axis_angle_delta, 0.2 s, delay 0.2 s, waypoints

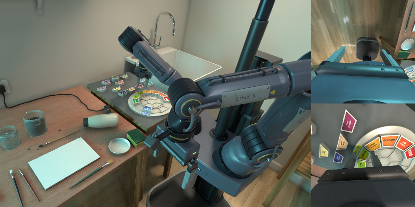R 24 -591 76, 3 -2 -100, -65 76 -3, 44. L 427 126 279, 0 0 -100, 0 -100 0, 110. Base. Camera 715 363 720, -55 -63 -55, -79 60 10

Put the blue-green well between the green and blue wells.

right position: -8.9 -7.1 -1.7; rotation: 0.03 0.04 -1.00 25.5
left position: 0.0 0.0 0.0
base: 0.0 0.0 0.0
